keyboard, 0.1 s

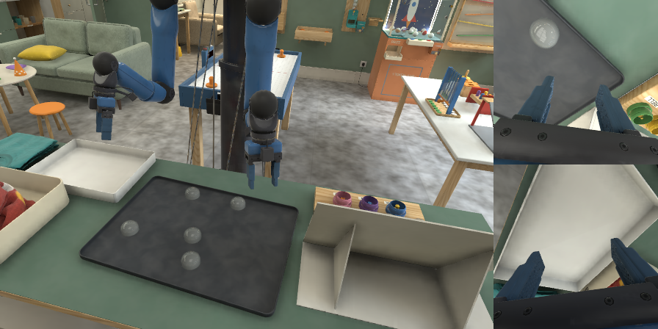R -465 491 918, -12 95 -29, 54 -18 -82, 94. L 70 518 703, 5 97 -23, 97 0 24, 60. Base. Camera 625, 2 55 84, 100 -4 0

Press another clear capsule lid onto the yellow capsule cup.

L> a19 f9 w5 e2
